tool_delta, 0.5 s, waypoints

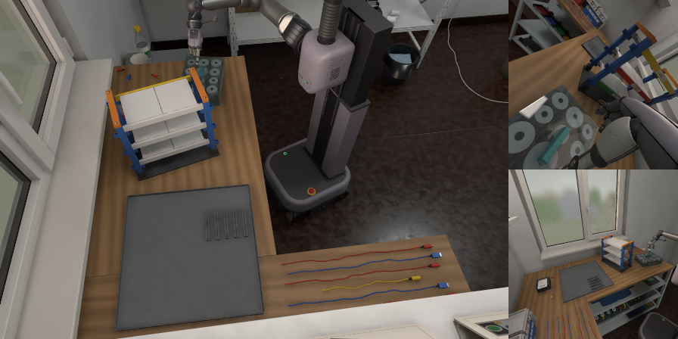R -243 1032 1260, -1 100 0, -6 0 -100, 60, tips 12 -10 103, 12 89 104, 5 36 62, -8 34 55. Base. Camera 1207, 0 84 54, 100 0 0

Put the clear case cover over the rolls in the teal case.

done
